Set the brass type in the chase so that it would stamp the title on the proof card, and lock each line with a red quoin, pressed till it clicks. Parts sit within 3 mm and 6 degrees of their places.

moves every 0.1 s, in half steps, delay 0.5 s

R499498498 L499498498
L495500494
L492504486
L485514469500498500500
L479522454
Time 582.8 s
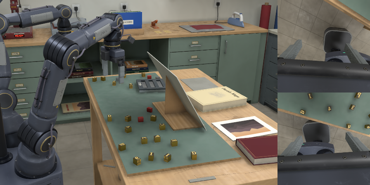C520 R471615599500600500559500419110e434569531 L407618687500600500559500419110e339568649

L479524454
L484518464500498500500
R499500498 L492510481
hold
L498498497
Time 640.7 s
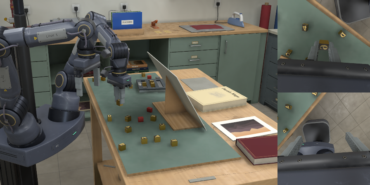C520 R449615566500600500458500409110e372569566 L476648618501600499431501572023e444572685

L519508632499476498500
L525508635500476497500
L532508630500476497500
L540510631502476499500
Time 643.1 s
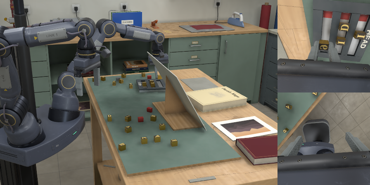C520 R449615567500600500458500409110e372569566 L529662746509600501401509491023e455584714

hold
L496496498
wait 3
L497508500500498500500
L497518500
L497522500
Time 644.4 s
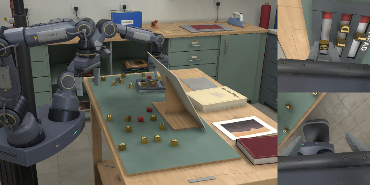C520 R449615567500600500458500409110e372569566 L529665745508600501401508490023e456584714

L499508498499500513500
L499506498499500513500
hold
L498498501
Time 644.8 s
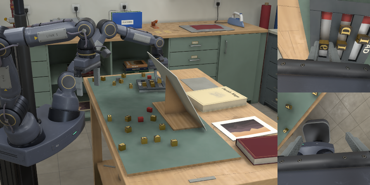C520 R449615567500600500458500409110e372569566 L529668745509600501401509490023e456585714

hold
hold
hold
hold
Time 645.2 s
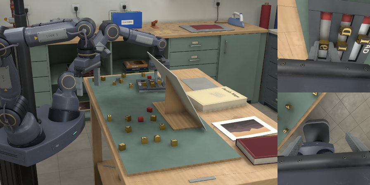C520 R449615567500600500458500409110e372569566 L529670745501600500401501490023e460588714

hold
L500500500
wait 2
L497500500500500500510
L497500500500500500508
hold
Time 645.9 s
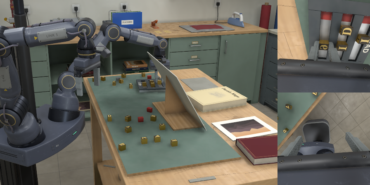C520 R449615567500600500458500409110e372569566 L529670746500600500401500490023e461588714

hold
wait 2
L497494500
L497484500
L499474498500500500509
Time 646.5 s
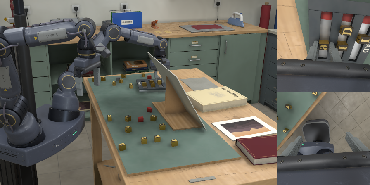C520 R449615567500600500458500409110e372569566 L529670746500600500401500490033e461589714

L496462495500498500500
L489460488499492498500
L473468465496476498500
L456482438494458499500
L441490414492440499500
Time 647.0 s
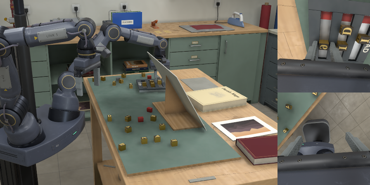C520 R449615567500600500458500409110e372569566 L529669746500600500401500490031e461588714

L433490393489428495500
L433490383490424493500
L438490380490424493500
L446492377491422491500
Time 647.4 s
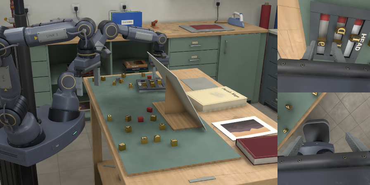C520 R449615567500600500458500409110e372569566 L527662743501600499402500482040e457585713

L454492381491424491500
L462494382493426490500
L467494386496430491500
L475496390496432491500
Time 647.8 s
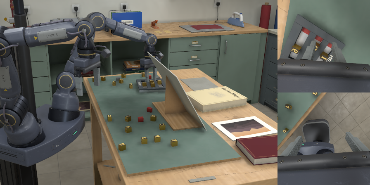C520 R449615566500600500458500409110e372569566 L514661723506600494420501440040e440573709

L482496390497432490500
L488496388497430490500
L495498387500430490500
L501498386502428489500
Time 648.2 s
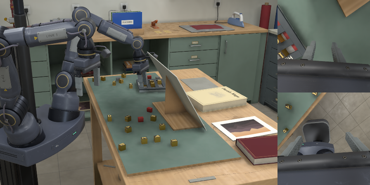C520 R449615566500600500458500409110e372569566 L504659698516598494463501407040e424569710

L511500381505426489500
L521502379505422489500e566510373
L533504382505422489500
L544506390507426490500
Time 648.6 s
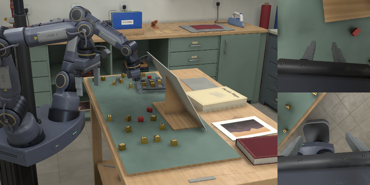C520 R449615566500600500458500409110e372569566 L500659675524597503510501401040e425568708

L555508409507432493500
L555512433506444495500
L539522462505464496500
L520534483503482498500
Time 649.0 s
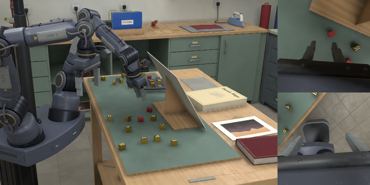C520 R449615566500600500458500409110e372569566 L502659651525595520559501419040e438569689

L507544500
L502546503
L500534503
L498520501
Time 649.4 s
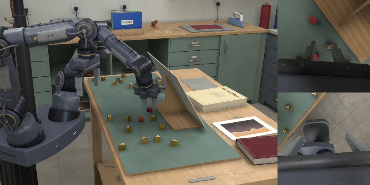C520 R449615566500600500458500409110e372569566 L513661631517592536590501456040e450579661

hold
hold
L498498501
hold
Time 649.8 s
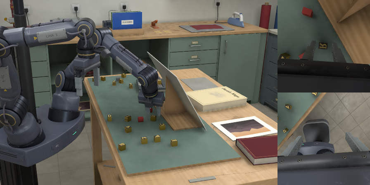C520 R449615566500600500458500409110e372569566 L515669629515591538593501463040e454585655

hold
hold
hold
L500498503
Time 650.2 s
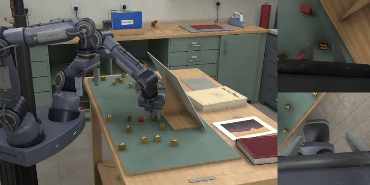C520 R449615566500600500458500409110e372569566 L515672628515591538593500463040e454585654

hold
hold
hold
L498498501499500498460
hold
hold
L498500501
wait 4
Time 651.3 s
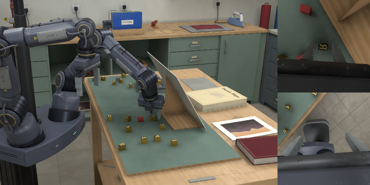C520 R449615566500600500458500409110e372569566 L515672629515591538593500463040e454585655

L498494501
L498482501
L498466501
L497448502
L490440507
L472450520
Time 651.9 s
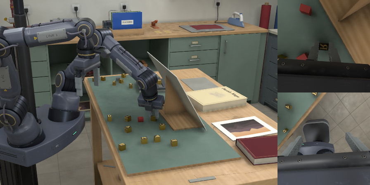C520 R449615566500600500458500409110e372569566 L515672629515591538593500463023e454585654

L452468532
L429484546
L423500551
L439512542
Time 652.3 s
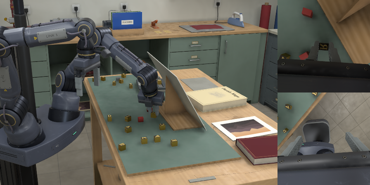C520 R449615566500600500458500409110e372569566 L515666629515591538593500463023e452583656

L464524526
L484538512
L494544502
L498534501
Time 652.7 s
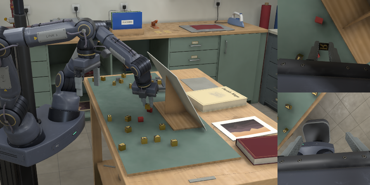C520 R449615566500600500458500409110e372569566 L507659635516591538593499463023e445576664

L498520501
hold
hold
hold
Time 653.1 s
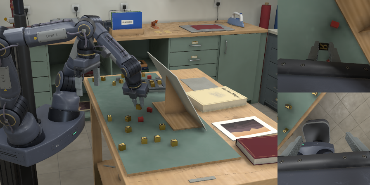C520 R449615566500600500458500409110e372569566 L498664641515591538593500463023e441573668

L498506501e510504503
L500512503
L500514503
L500510500500500500500
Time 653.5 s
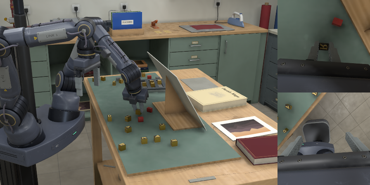C520 R449615566500600500458500409110e372569566 L498669641515591538593500463023e443574666

hold
hold
hold
L498500501500500500513
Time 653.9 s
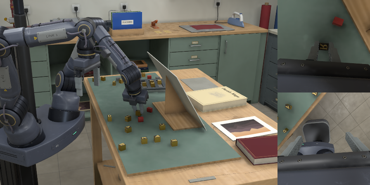C520 R449615566500600500458500409110e372569566 L498671641515591538593500463023e444574667

hold
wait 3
L500498503
R494500499 L500490503
R490502493 L498478501
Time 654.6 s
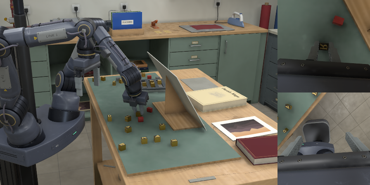C520 R449615566500600500458500409110e372569566 L498672641515591538593500463023e445575666

R472508475 L497460500500500500504
R451516456 L498444497500502500500
R435524441500502500500 L495446479497516502500
R432532436 L491462450492538503500
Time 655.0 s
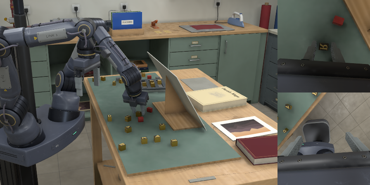C520 R449615566500600500458500409110e372569566 L498672641515591538593500463036e445575666

R444530449 L486480416489564505500
R462520468 L481486385487588509500
R482508486 L477488366486602515500
L472492362488604518500
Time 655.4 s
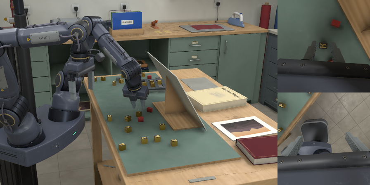C520 R443618560500600500458500409110e367568566 L498664640515591538592500462036e443573668

R498500501 L471498361492606520500
L468500360495606521500
L466504360498608521500
L465506365502606520500
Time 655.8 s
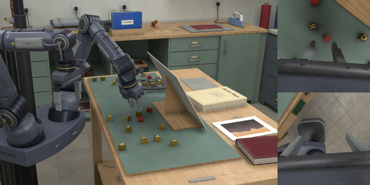C520 R432623551500600500457500410110e356568567 L495659621525595520562500422040e441572670

L467510376506602518500
L469514382509598516500
L477518410508576511500
L485526444506548508500
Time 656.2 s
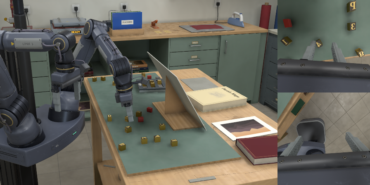C520 R432623550500600500457500410110e356568567 L488659592517599499491501400040e447577663

L492536476502524503500
L495548494
L498546501
L500534503
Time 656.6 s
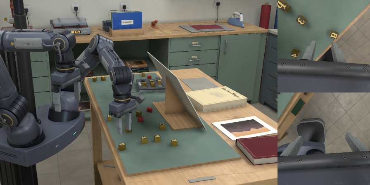C520 R432624550500600500457500410110e356568567 L482661566502600498429500429040e455592644

L500516503
L500506503
hold
hold
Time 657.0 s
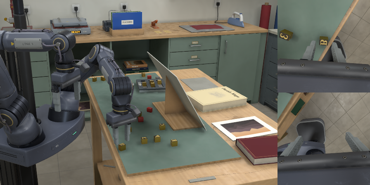C520 R432623550500600500457500410110e356568567 L480669561500600500419500442040e456601635

hold
hold
hold
R499498506
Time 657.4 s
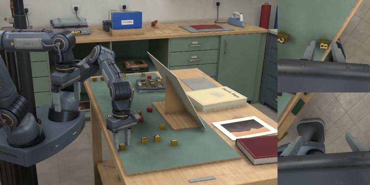C520 R432623550500600500457500410110e356568567 L480673561500600500419500441040e456602635

hold
hold
hold
L500498503500502500460
hold
L500498503500500500500
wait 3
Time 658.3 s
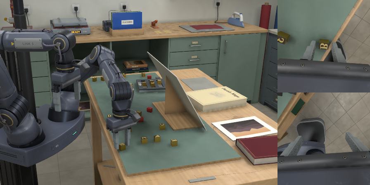C520 R432623550500600500457500410110e356568567 L480673561500600500419500441040e456602635

L498496501
L498486501
L500470503
L500450503
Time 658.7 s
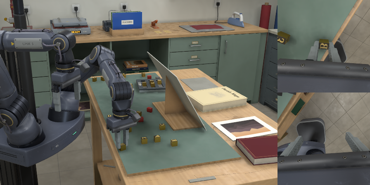C520 R432623550500600500457500410110e356568567 L480673561500600500419500442023e456602635

L500438507
L501444526500502500500
L506460553500504500500e511466549
L510480586502506499500e518452580
L513488614502508499500
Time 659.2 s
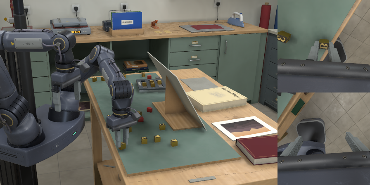C520 R432623550500600500457500410110e356568567 L480670561500600500419500442023e456601635

L511490632502510499500
L508492635502510499500
L505492637502510499500
L501492638502510499500
